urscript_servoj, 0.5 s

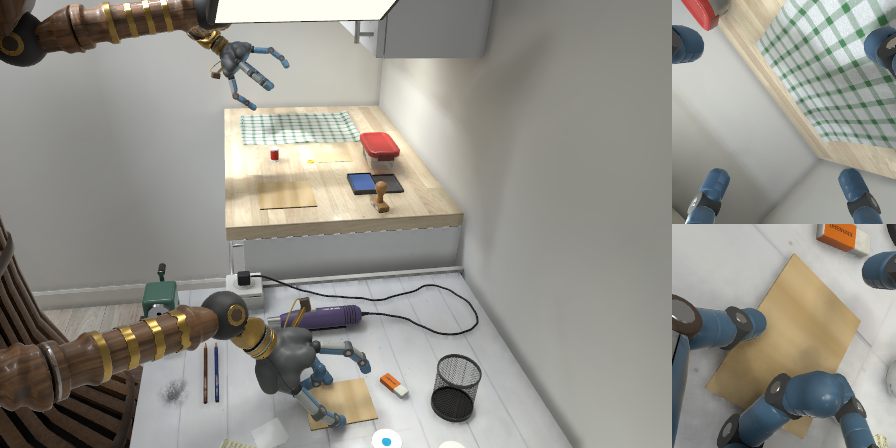R joints 82 64 -112 107 -152 47 -42, 715 -437 780, 66 -1 -75, 0 -100 1, 77, tips 0 -32 177, 85 0 179, 3 64 184, 26 0 113. L joints 1 100 105 105 -52 -104 -106, 682 614 1077, 76 -25 -60, -64 -12 -76, 155, tips 0 87 179, 87 0 179, 0 -87 179, -87 0 179. Torso joints 326. Camera 568 -1139 1582, 18 84 -51, 98 -18 4
servoj([1.4327, 1.1236, -1.9578, 1.8760, -2.6582, 0.8195, -0.7293]) # right
rq_move(155) # right
set_thumb([0.000, -0.032, 0.177]) # right
set_index([0.085, 0.000, 0.179]) # right
set_middle([0.003, 0.064, 0.184]) # right
set_ring([0.026, 0.000, 0.113]) # right
servoj([0.0242, 1.7396, 1.8407, 1.8375, -0.8989, -1.8095, -1.8506]) # left
rq_move(53) # left
set_thumb([0.000, 0.087, 0.179]) # left
set_index([0.087, 0.000, 0.179]) # left
set_middle([0.000, -0.087, 0.179]) # left
set_ring([-0.087, 0.000, 0.179]) # left
set_torso([0.326])

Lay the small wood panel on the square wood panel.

servoj([1.4344, 1.1627, -1.9325, 1.9186, -2.6077, 0.8464, -0.7265]) # right
rq_move(174) # right
set_thumb([0.000, -0.017, 0.170]) # right
set_index([0.086, 0.000, 0.179]) # right
set_middle([-0.002, 0.039, 0.180]) # right
set_ring([0.025, 0.000, 0.114]) # right
servoj([0.0249, 1.7400, 1.8403, 1.8385, -0.8993, -1.8108, -1.8513]) # left
rq_move(54) # left
set_thumb([0.000, 0.088, 0.178]) # left
